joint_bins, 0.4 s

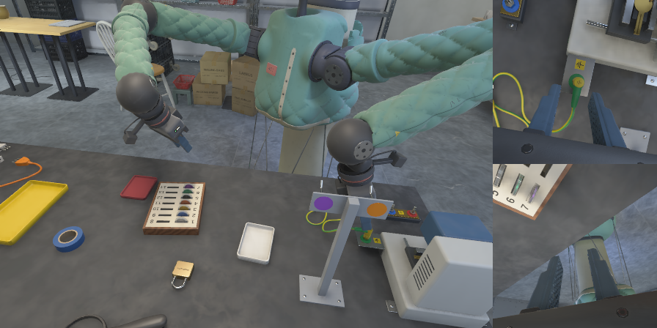R joints 107 6 -107 78 -45 95 -123, 724 163 138, -49 -7 -87, 15 -99 0, 31. L joints -10 115 -2 117 98 -88 -23, 543 631 99, -24 29 -93, 77 64 0, 34. Torso joints 509. Camera 1054 768 560, -56 -59 -58, -74 67 4

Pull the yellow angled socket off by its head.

128 128 128 128 128 128 128 71 128 122 118 128 118 134 128 79 128
